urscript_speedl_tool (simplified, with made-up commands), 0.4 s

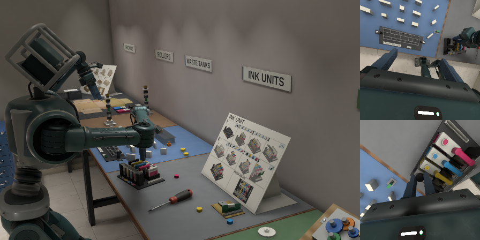R -193 625 1662, 0 100 0, -13 0 -99, 19. L -426 384 1885, 36 93 -1, 37 -16 -91, 110. Base. Camera 703, -1 27 96, 100 4 0

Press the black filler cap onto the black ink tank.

right: speedl(in_tool([0.000, 0.001, 0.010, 0.00, 0.00, 0.00]), a=5)
right: rq_move(235)
left: speedl(in_tool([0.000, 0.000, 0.000, 0.00, 0.00, 0.00]), a=5)
left: rq_move(0)
set_base([0.000, 0.000, 0.000])
